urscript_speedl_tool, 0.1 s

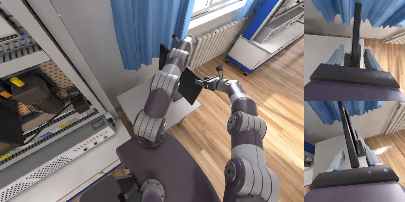R 333 625 534, -35 59 73, 90 0 44, 61. L 159 618 786, -29 81 51, 88 1 48, 61. Camera 1016, 0 86 51, 100 0 0

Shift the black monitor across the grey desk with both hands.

speedl(in_tool([-0.068, -0.009, 0.016, -0.02, 0.01, 0.02]), a=5) # right
rq_move(89) # right
speedl(in_tool([-0.054, -0.002, 0.038, -0.01, -0.01, 0.03]), a=5) # left
rq_move(89) # left
